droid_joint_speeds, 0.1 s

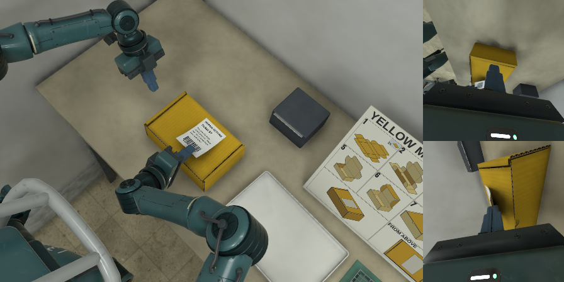R joints 93 -16 -125 93 -151 85 41, 474 127 107, 90 8 -42, -43 1 -90, 0. L joints 95 54 -105 75 117 -76 103, 529 314 145, -2 -36 -93, 100 -4 -1, 0. Torso joints 445. Base. Camera 193 -181 1072, 32 27 -91, 69 -72 3

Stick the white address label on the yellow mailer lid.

[-0.04, -0.02, -0.04, -0.04, -0.03, 0.00, 0.02, 0.87, 0.00, 0.00, 0.00, 0.00, 0.00, 0.00, 0.00, 1.00, 0.000, 0.000, 0.000, 0.00]
